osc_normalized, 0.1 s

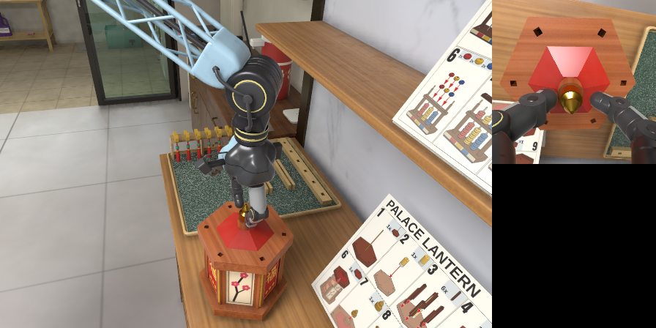R 581 -413 1031, 1 6 -100, 38 92 6, 37, tips 0 -31 176, 30 125 157, 0 29 178, -30 124 157. Base. Camera 174 -806 1533, 59 57 -57, 71 -70 3

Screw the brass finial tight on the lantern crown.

[-0.002, 0.001, -0.003, 0.007, 0.004, 0.283, 0.51, 0.000, 0.000, 0.000, 0.000, 0.000, 0.000, 0.000, 0.000, 0.000, 0.000, 0.000, 0.000, 0.000, 0.000, 0.000]
